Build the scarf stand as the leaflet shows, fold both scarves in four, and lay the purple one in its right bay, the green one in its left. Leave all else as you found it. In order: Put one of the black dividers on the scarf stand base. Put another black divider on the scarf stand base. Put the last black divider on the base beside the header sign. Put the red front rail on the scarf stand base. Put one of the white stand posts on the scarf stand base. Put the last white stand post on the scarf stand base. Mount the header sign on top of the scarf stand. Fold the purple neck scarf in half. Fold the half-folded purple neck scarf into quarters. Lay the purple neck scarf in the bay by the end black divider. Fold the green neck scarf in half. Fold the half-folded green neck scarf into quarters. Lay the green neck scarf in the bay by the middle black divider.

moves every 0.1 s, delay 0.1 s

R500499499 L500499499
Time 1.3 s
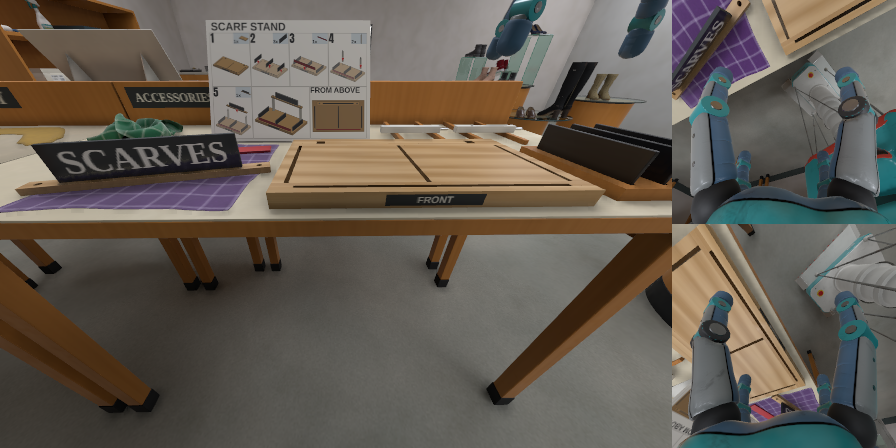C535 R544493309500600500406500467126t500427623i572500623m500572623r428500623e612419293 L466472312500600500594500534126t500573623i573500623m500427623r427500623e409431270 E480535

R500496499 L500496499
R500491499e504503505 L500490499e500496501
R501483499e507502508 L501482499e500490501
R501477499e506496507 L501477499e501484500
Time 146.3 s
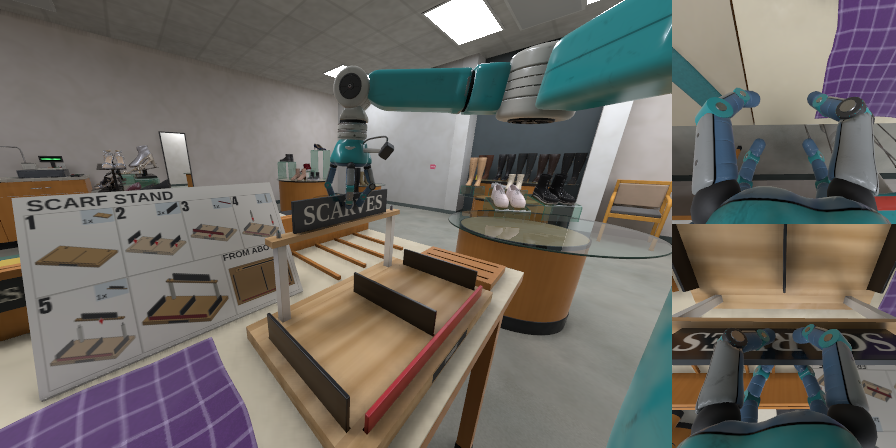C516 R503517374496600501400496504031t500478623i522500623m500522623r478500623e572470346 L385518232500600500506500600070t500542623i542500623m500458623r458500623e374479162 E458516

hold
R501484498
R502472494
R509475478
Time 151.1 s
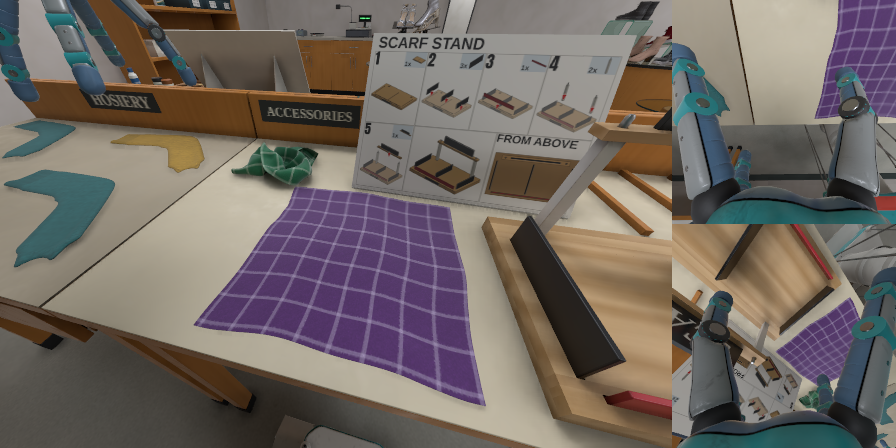C542 R577499291500600500403500524126t500427623i596500608m500573623r404500608e631458245 L437510328500600500586500550126t500573623i596500608m500428623r404500609e372471299 E515542

hold
hold
hold
hold
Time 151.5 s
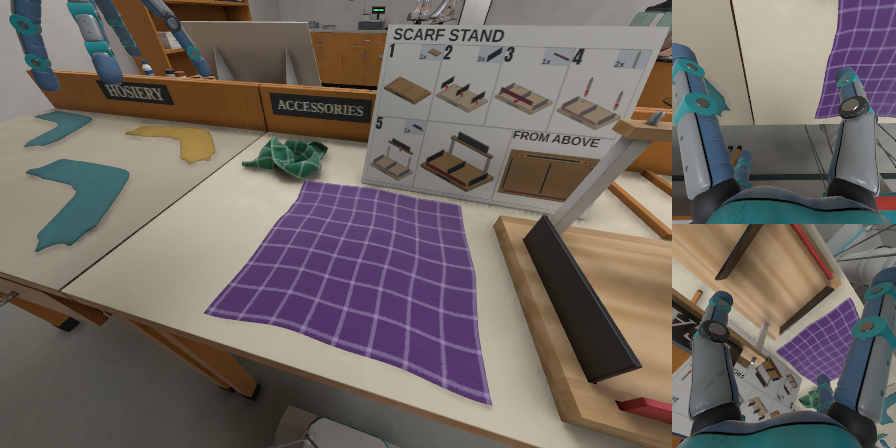C543 R578499290500600500403500526126t500427623i596500608m500573623r404500608e631458242 L439509330500600500587500548126t500573623i596500608m500428623r404500609e374470301 E516543

R483502501500493500500t500507500m500493500 L508507498500495500500t500493500m500506500
R465505504500485500500t500512500m500488500 L516515497500489500500t500488500m500511500
R458507505500482500500t500512500 L519519497500487500500t500489500m500511500
R458506505500482500500t500509499m500490499 L519519497500487500500t500491499m500510499
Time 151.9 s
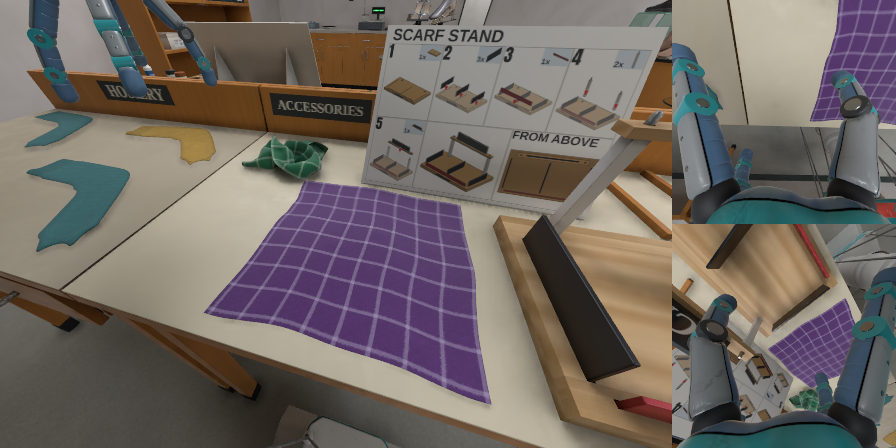C543 R571500291500600500401500515119t500434624i596500608m500566624r404500608e628460248 L442513330500600500583500555119t500566624i596500608m500434624r404500609e376473304 E516543

R458506503500482500500t500506500m500490500 L519518496500488500500t500493500m500510500
R459507503500481500500t500505500m500489500 L519518496500488500500t500495500m500511500
R461508505500482500500t500505500m500489500 L518518497500487500500t500495500m500511500
R463510505500482500500t500506500m500489500 L519518497500487500500t500494500m500511500
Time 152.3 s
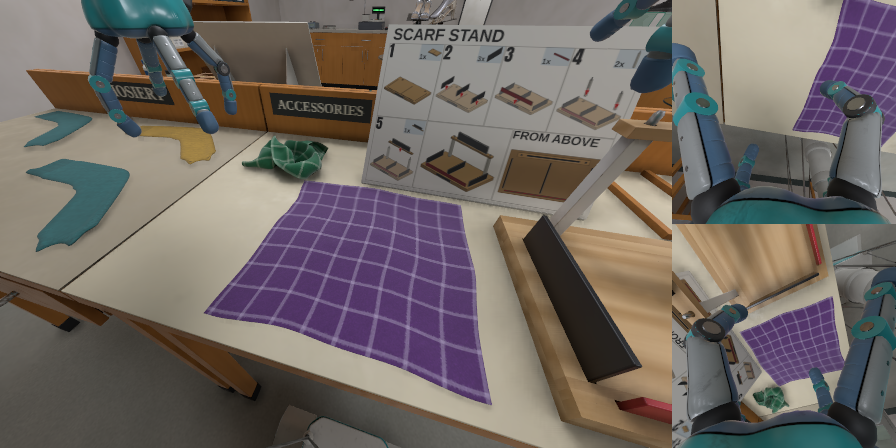C543 R555503292500600500400500492099t500443623i596500608m500555623r404500608e617463262 L450520328500600500573500568098t500557623i596500608m500445623r404500609e383479307 E516543

R469515506500480500500t500507500m500489500 L519518496500487499500t500493500m500511500
R475521507500477500500t500508500m500488500 L519519496500488499500t500492500m500512500
R482527509500475500500t500508500m500488500 L519518497501488500500t500492500m500512500
R487532511500472501500t500508500m500495500 L520519496501487500500t500492500m500505500
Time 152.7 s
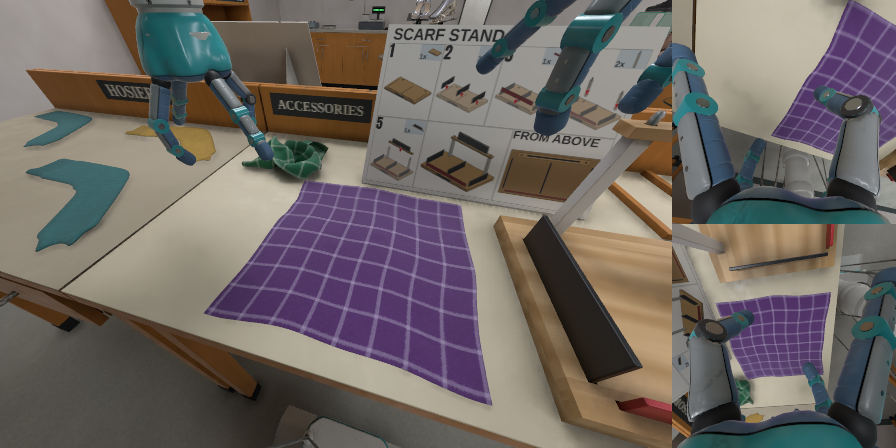C543 R539510296501600500409500459076t500452623i596500608m500541624r404500608e606467271 L459530327500600500557500582075t500548623i596500608m500459624r404500609e389486310 E516543

R492536511500471500500t500509500m500494500 L519518496500487500500t500491500m500506500
R494538511500471500500t500512500 L519518496500488500500t500488500
R494538512500471500500t500504499m500493498 L517518497500488500500t500496499m500508498
R494538512501471500500t500514496i498500502m500477492r504500503 L515518497500488500500t500486496i498500502m500523492r503500503
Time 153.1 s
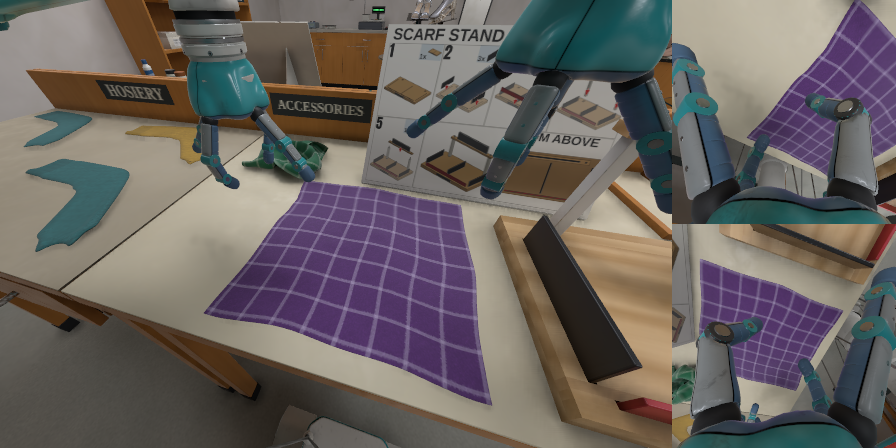C543 R535526301500600499434500425056t500463623i596500608m500533624r404500608e601476273 L467538326500600500541500591056t500537623i596500608m500467624r404500609e397493311 E516543

R495536510501473500500t500503499i499500500m500496499r500500501 L512517498500491500500t500497499i499500500m500504499r499500500
R496534508500476500500t500512497i498500501m500487496r502500502 L509517498500495500500t500488497i498500501m500512496r503500502
R498531505500486500500t500497502i501500499m500511504r498500498 L505516498t500503502i501500499m500489503r499500499
R499527502t500497502i503500497m500510503 L502516499t500503502i503500497m500490503r498500498
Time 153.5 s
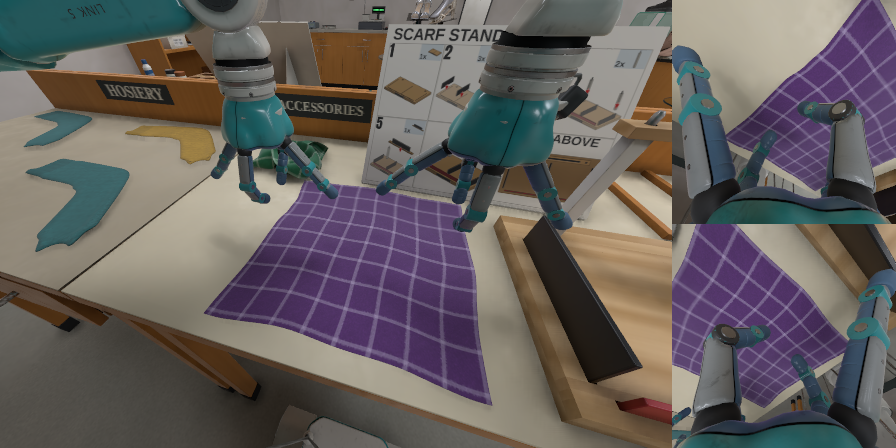C543 R533542306500600500468500405035t500472621i594500611m500521620r405500610e597483274 L473547325500600500528500596035t500528621i593500611m500479620r405500610e402498311 E516543

R500525500i503500497 L500515499i503500497r498500498
R500523499i503500497 L500514499i503500497r497500497
R500517499500499500500 L500510499i502500498r497500497
R500509499 L500506499i502500498r498500498
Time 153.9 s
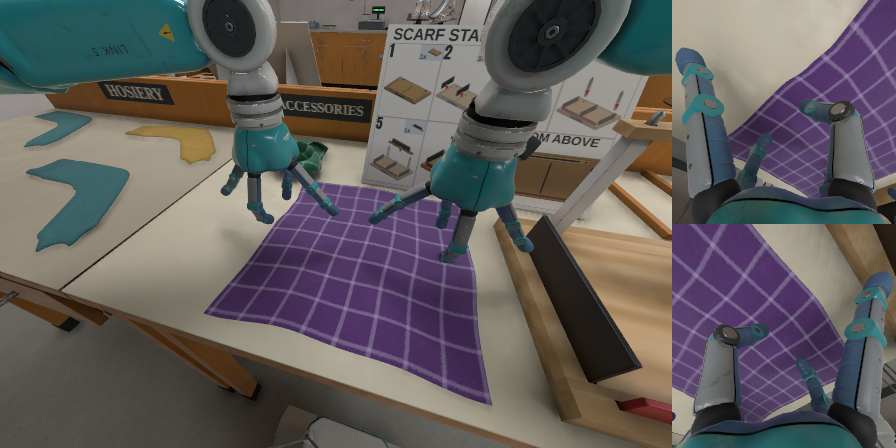C543 R532554306500600500472500404047t500470623i593500611m500530623r404500608e595489273 L473554325500600500528500596047t500530623i592500612m500470623r407500611e403502310 E516543

hold
R499500499 Li504500496
Lr498500498
Lr496500496
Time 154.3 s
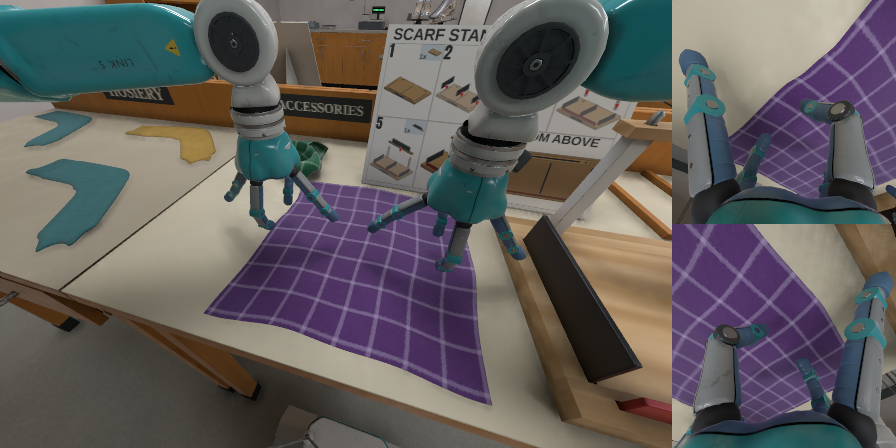C543 R532557306500600500473500404048t500469623i593500611m500530623r404500608e595491272 L473556325500600500528500596048t500531623i591500613m500470623r408500612e403502309 E516543

hold
hold
R501503500 L499504500
R501513502 L500514501
R501518503 L500519501
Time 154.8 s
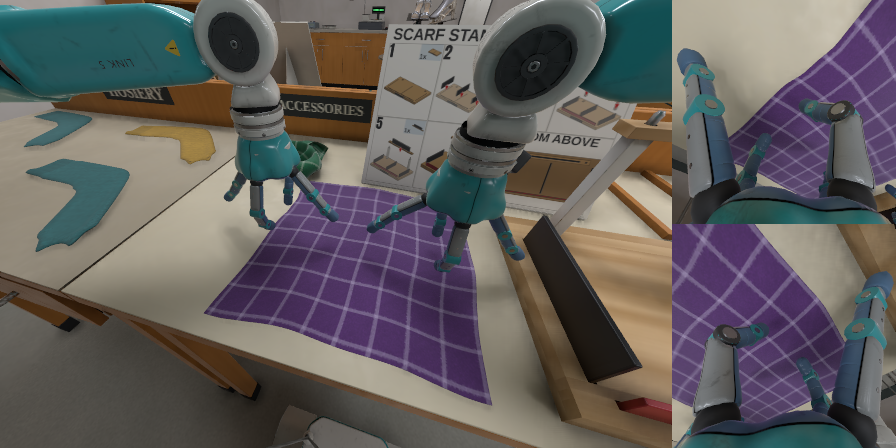C543 R532558307500600500473500404048t500469623i593500611m500530623r404500608e595491272 L473557325500600500528500596048t500531623i592500612m500470623r408500612e403503309 E516543

R501516502 L500517501
R501510501 L500511500
R500505499 L500506499
R500504499 L500503500
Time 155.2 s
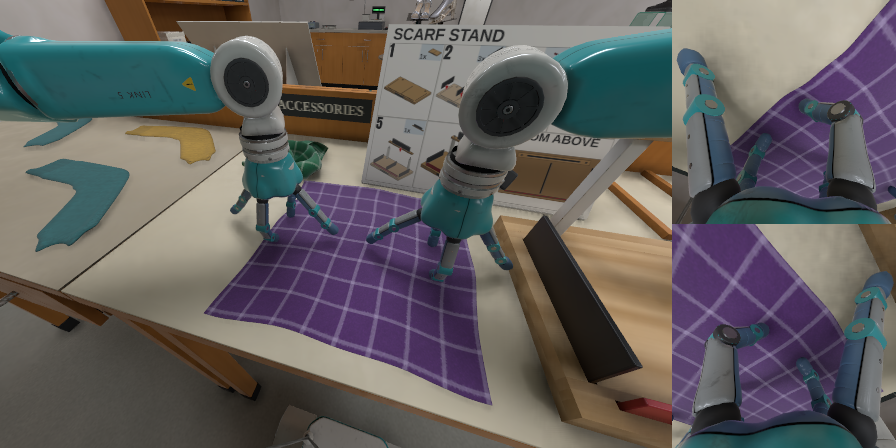C543 R533564308500600499473499404048t500469623i593500611m500530623r404500608e593494272 L473564326500600499528501596048t500531623i592500612m500470623r408500612e404506308 E516543

R500503499 L500503500
R500502500
Rm500501501 L500502499
hold
R500501499
Rt500505500m500496501 L500501499t500496500m500504500
hold
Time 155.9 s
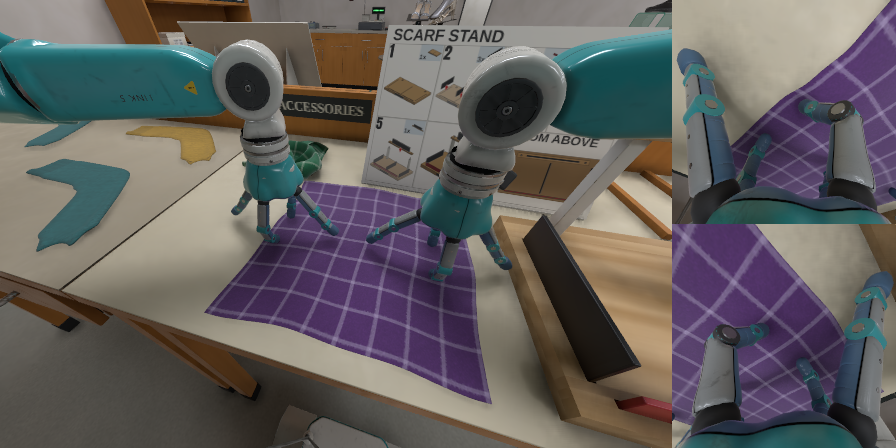C543 R533564308500600500473500404047t500469623i593500611m500530623r404500608e593494272 L474564326500600500528500596047t500530623i592500612m500469623r408500612e404506308 E516543

Rt500505500 Lt500496500m500504500
Rt500505500m500496500 Lt500496500m500504500
Rt500505500m500496500 L499502499t500496500m500504500
Rt500505500m500496500 Lt500496501m500504501
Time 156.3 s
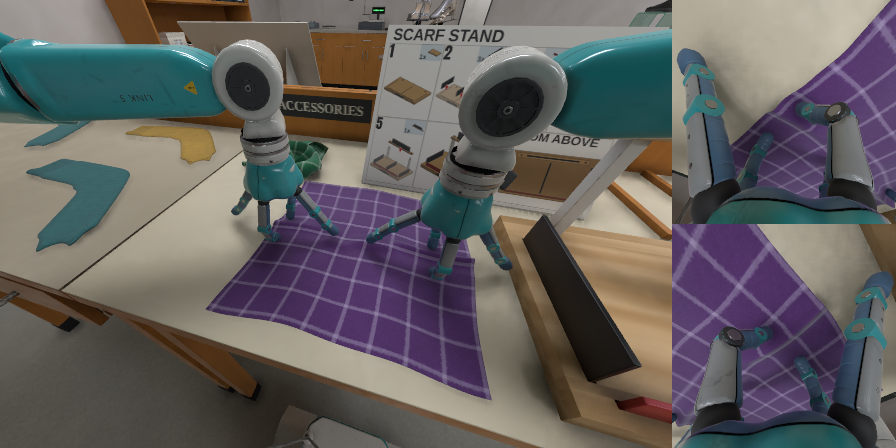C543 R533564308500600500473500404037t500475623i593500611m500526623r404500608e593494272 L474564326500600500528500596039t500525623i592500612m500473623r408500612e404506308 E516543

Rt500504500m500496500 Lt500497501m500504501
Rt500504501m500497501 Lt500497501m500504501
R500502500t500504501m500497501 Lt500496500m500504500
Rt500504501m500497501 L499502499t500495500m500505500
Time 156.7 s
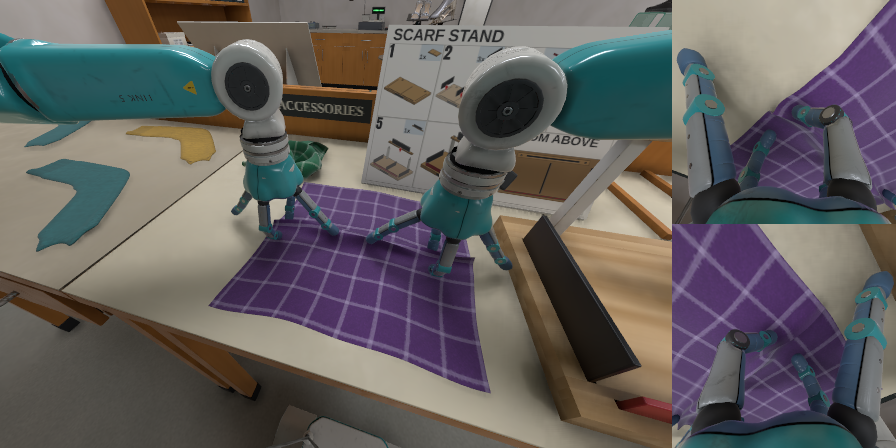C543 R533564308500600500473500404028t500481623i593500611m500522622r404500608e593494272 L474564326500600500528500596030t500521623i592500612m500478623r408500612e404506308 E516543

R500502499t500505500m500496500 Lt500496500m500504500
Rt500505500m500496500 L500501499t500496500m500504500
R500501499t500505500m500496500 Lt500496501m500504501
Rt500504500 Lm500504501
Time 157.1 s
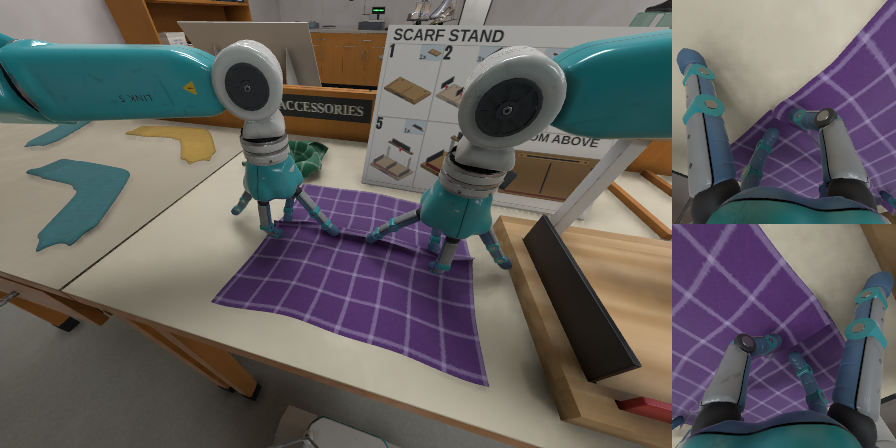C543 R533564308500600500473500404016t500488623i593500611m500517623r404500608e593494272 L474564326500600500528500596018t500515622i592500612m500483623r408500612e404506308 E516543

Rt500504500m500496500 L499502499t500496501m500504501
Rt500504500m500496500 Lt500496500m500505500
R500502499t500504500 L499502499t500496500m500505500
Rt500504501m500496501 Lt500496500m500504500
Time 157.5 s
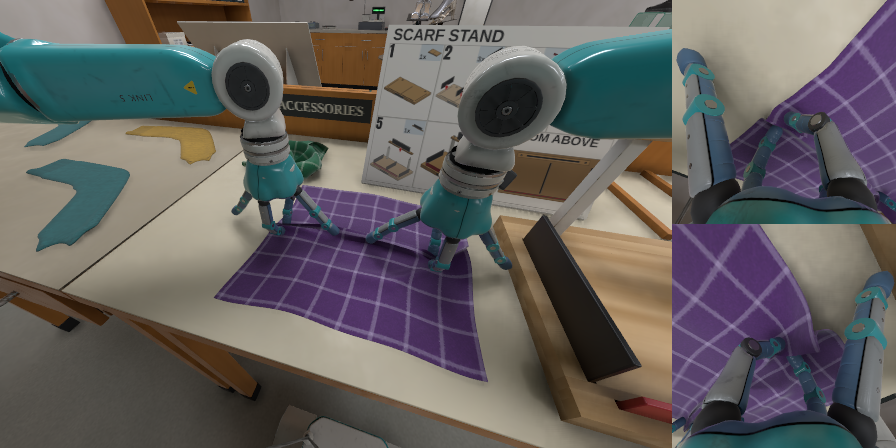C543 R533564308500600500473500404006t500493623i593500611m500513623r404500608e593494272 L474564326500600500528500596006t500509623i592500612m500489623r408500612e404506308 E516543

Rt500503501 Lt500496501m500504501
Rt500504501m500496501 Lt500496500m500504500
R501502499t500505500m500495500 Lt500499499m500501499
R501502499t500507496m500490495 Lt500486491i503500498m500520487r497500498
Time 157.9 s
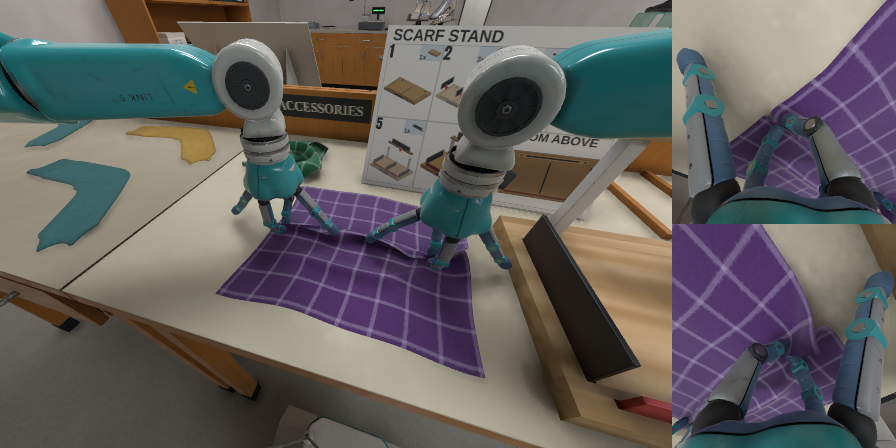C543 R533564308500600500473500404000t500497624i593500611m500510624r404500608e593494272 L474564326500600500528500596001t500506624i592500612m500492624r408500612e404506308 E516543

Rt500520485i501500499m500472480r501500502 L499502499t500475481i501500500m500534471r499500500
R501502499t500530473i498500502m500460462r503500503 Lt500468472i497500502m500541457r503500502
R500501499t500533469i496500504m500458455r505500504 Li494500505r506500505
Rt500532470i495500504m500459457r505500504 Li494500504r506500504
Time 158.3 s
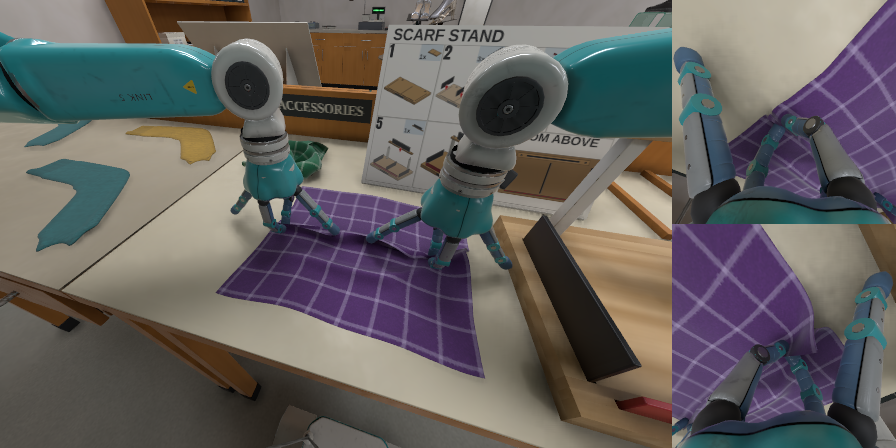C543 R533564308500600500473500404000t500499623i592500612m500509623r405500609e593494272 L474564326500600500528500596000t500505623i592500612m500493623r408500612e404506308 E516543

Ri495500504r505500504 Li497500502r503500502
Ri495500503r505500504 Li498500501r502500501
Ri497500502r506500504 Li496500503r504500503
Ri498500501r506500504 Li495500503r505500503
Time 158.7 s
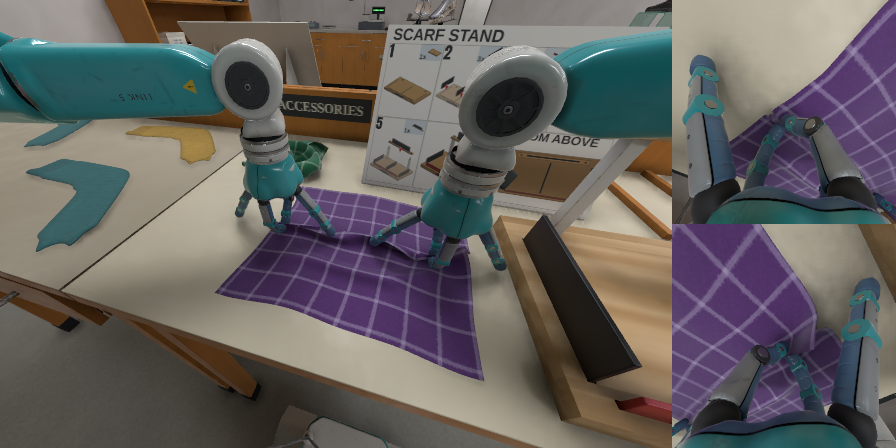C543 R533564308500600500473500404000t500500623i586500617m500508623r410500614e593494272 L474564326500600500528500596000t500505623i586500617m500493622r414500617e404506308 E516543

Ri496500502r506500504 Li496500502r504500502
Rr506500503 Li499500500r501500500
Ri496500502r506500503 Li499500501r502500501
Ri496500502r506500503 Li497500502r504500502
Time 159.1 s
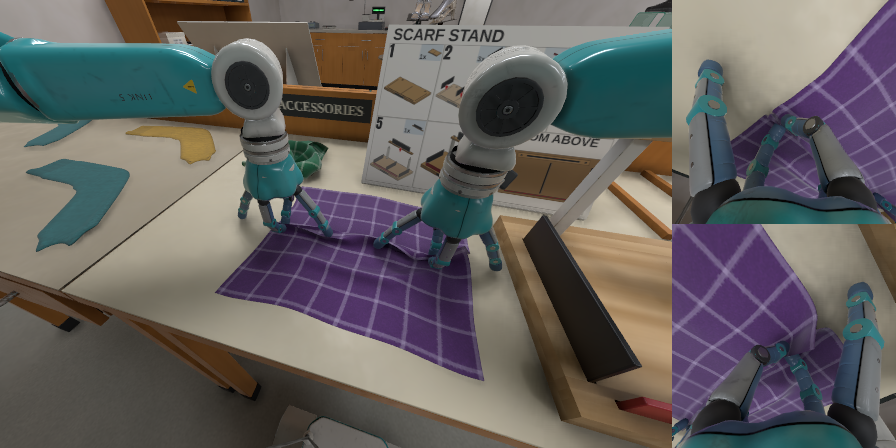C543 R533564308500600500473500404000t500500623i582500619m500508623r417500618e593494272 L474564326500600500528500596000t500505623i581500619m500493622r419500619e404506308 E516543

R499498499i496500502r505500503 L499500499i497500501
R499489499i496500502 L499490499i501500499
R499477498 L499478498i501500499r502500501
R498466493i498500501 L498466493i498500501r502500501
